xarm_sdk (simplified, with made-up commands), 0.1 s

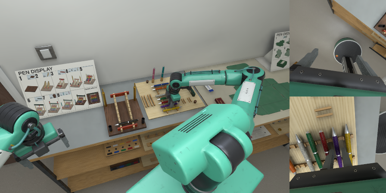R 477 -405 37, 0 0 -100, -93 37 0, 22. L 426 282 331, 0 0 -100, 0 -100 0, 110. Camera 45 200 915, 50 -44 -75, -63 -78 4
right.set_servo_cartesian([476.7, -404.9, 37.0, 179.8, 0.0, -111.8])
right.set_gripper_position(169)
left.set_servo_cartesian([425.9, 281.9, 331.1, -179.9, 0.1, 0.0])
left.set_gripper_position(850)

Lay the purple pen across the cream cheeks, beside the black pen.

right.set_servo_cartesian([476.0, -405.1, 31.1, 180.0, -0.1, -111.8])
left.set_servo_cartesian([425.8, 282.2, 331.1, -180.0, 0.1, 0.0])
